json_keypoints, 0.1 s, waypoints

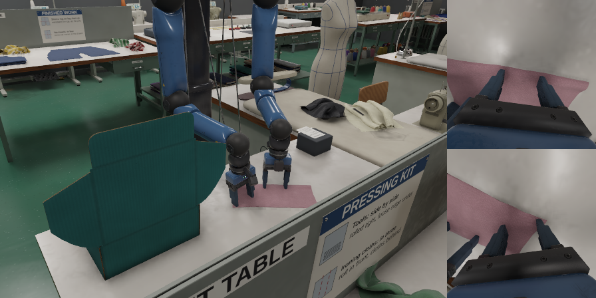R 417 -130 20, 0 16 -99, 1 -99 -16, 60. L 413 31 14, 6 -4 -100, 59 81 0, 69. Base. Camera 1165 -781 724, -71 53 -46, 59 81 3
{"right": {"points": [417.3, -148.8, 138.1, 417.0, -90.4, 25.9, 417.6, -169.6, 13.3]}, "left": {"points": [406.6, 35.8, 133.9, 439.3, 66.7, 14.2, 387.3, -5.2, 14.2]}, "base": [0.0, 0.0, 0.000]}

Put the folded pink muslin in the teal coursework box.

{"right": {"points": [418.6, -151.5, 143.0, 418.2, -92.9, 30.9, 418.9, -172.3, 18.2]}, "left": {"points": [406.3, 36.4, 130.5, 438.8, 67.0, 10.6, 386.7, -4.8, 11.0]}, "base": [-0.2, -0.1, 0.000]}
